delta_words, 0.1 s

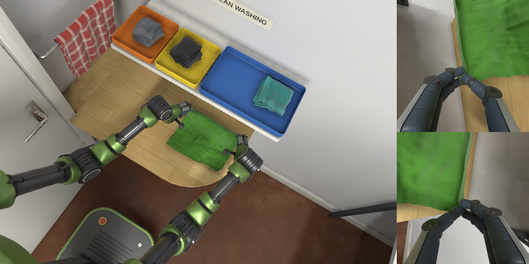R 318 1150 425, 9 53 84, 5 -85 53, 0, tips 0 -5 145, 12 4 147, -12 3 147. L 88 1148 557, 70 53 48, -44 85 -30, 0, tips 0 4 146, 12 -5 147, -12 -5 148. Base. Camera 1284, 11 93 36, 99 -11 0

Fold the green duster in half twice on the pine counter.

R right 1 down 2 away 3t500516492i500486493m500487493 L right 1 down 2 away 3 tipaway 0t500481490i500515493m500517492 B500500500
